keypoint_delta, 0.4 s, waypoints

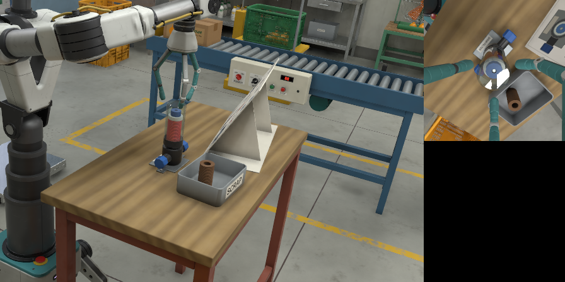R -43 491 1343, 0 100 0, 97 0 -24, 73, tips 0 -43 199, 37 21 200, -37 21 200. Camera 704, 5 41 91, 99 -12 0

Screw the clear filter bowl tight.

R500542499509500457491501546t500503501i497498500m503498500
